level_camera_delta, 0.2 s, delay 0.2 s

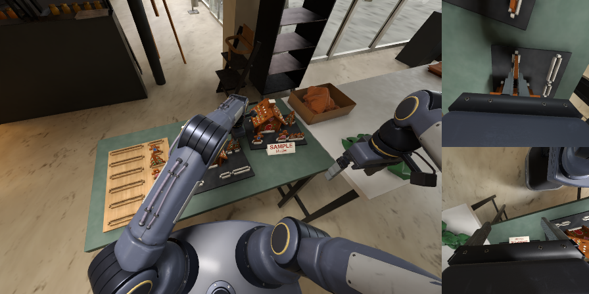R 361 419 214, 0 100 0, -99 0 -12, 110. L 63 636 503, 0 100 0, 32 0 -95, 8. Base. Camera 1537, 0 81 59, 100 0 0

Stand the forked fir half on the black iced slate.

R500500500 L501517500500500500492 B500500500
